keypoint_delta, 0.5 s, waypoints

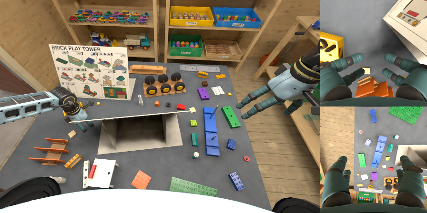R 311 334 217, 0 100 0, -99 0 -10, 112, tips 19 -66 131, 19 66 131, -19 66 131, -19 -66 131. L -390 626 305, -9 100 -4, 75 4 -66, 37, tips 19 27 111, 19 -27 112, -19 -27 112, -19 26 111. Base. Head 4 56. Camera 1467, 0 83 56, 100 0 0

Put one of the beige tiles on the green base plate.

R500500500 L469488494522499522502500457t500499500i500500500m500500500r500501500 B500500500
